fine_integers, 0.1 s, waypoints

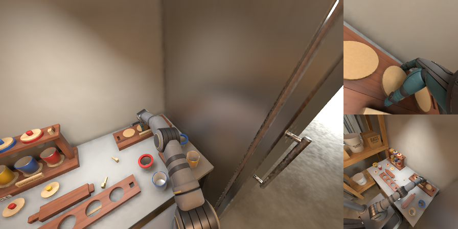R 712 -87 40, 2 2 -100, 96 -27 1, 81, tips 12 -8 104, 20 87 105, 6 89 106. Base. Camera 12 112 711, 66 -42 -62, -54 -84 0
71230,-8677,3987,-24967,-18985,-380,8060,1212,-773,10409,2011,8718,10498,567,8912,10567,0,0,0

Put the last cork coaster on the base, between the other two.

71230,-8677,5487,-24958,-18979,-371,8060,1261,-578,10406,2011,8473,10497,566,8722,10524,-37,-81,4
